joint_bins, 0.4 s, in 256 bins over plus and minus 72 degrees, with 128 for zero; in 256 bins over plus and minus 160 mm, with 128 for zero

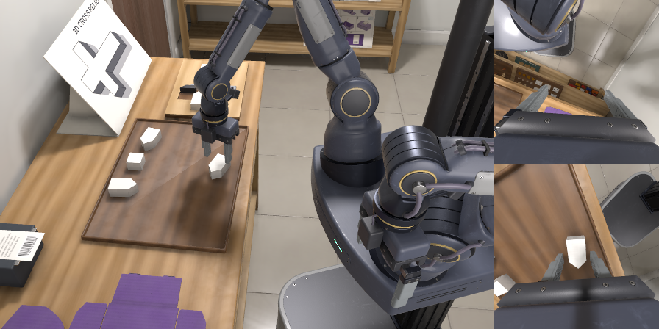R joints 16 23 4 119 -35 38 -33, 374 -290 64, -1 0 -100, -75 67 1, 51. L joints -34 -26 -17 120 -27 92 20, 230 279 296, 0 0 -100, 0 100 0, 110. Torso joints 463. Base. Camera 534 646 930, -18 -70 -69, -97 26 -1

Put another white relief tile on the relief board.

128 133 126 129 125 123 131 118 128 128 128 128 128 128 128 255 128 128 128 128
